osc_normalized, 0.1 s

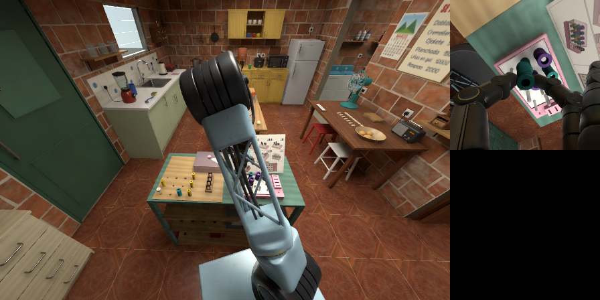R 607 -89 1053, 6 -7 -100, 64 -76 9, 22, tips 0 -23 175, 30 106 171, 0 22 177, -30 95 176. Base. Head -15 41. Camera 22 181 1765, 73 -20 -65, -27 -96 0

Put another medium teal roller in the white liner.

[-0.045, -0.142, 0.009, -0.003, -0.001, -0.098, 0.90, 0.000, 0.000, 0.000, 0.000, 0.000, 0.000, 0.000, 0.000, 0.000, 0.000, 0.000, 0.000, 0.000, 0.000, 0.000, 0.000, 0.000]
